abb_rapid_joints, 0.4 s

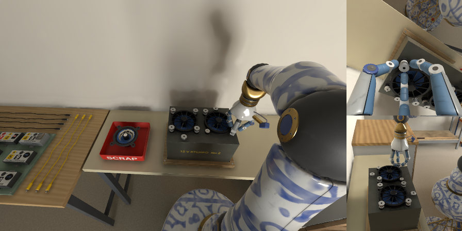R joints 11 6 -3 111 1 64 -104, 426 -85 217, 0 0 -100, 0 100 0, 30, tips 0 -23 147, 20 11 146, -20 12 146. Torso joints 487. Base. Camera 20 155 711, 69 4 -73, 5 -100 0
MoveAbsJ [10.8,5.5,-2.6,110.7,0.5,63.8,-103.7], vmax, fine, tool0;
g_MoveTo 29.6;
Set_thumb [0.0,-22.9,146.5];
Set_index [19.6,11.4,146.4];
Set_middle [-19.6,11.6,146.5];
Set_torso [486.5];
Set_base [0.0,0.0,0.0];

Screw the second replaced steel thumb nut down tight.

MoveAbsJ [13.4,5.4,0.1,110.9,0.4,63.4,-151.0], vmax, fine, tool0;
g_MoveTo 29.7;
Set_thumb [0.0,-22.1,146.7];
Set_index [19.7,11.4,146.4];
Set_middle [-19.5,11.0,146.7];
Set_base [-0.1,0.0,0.0];
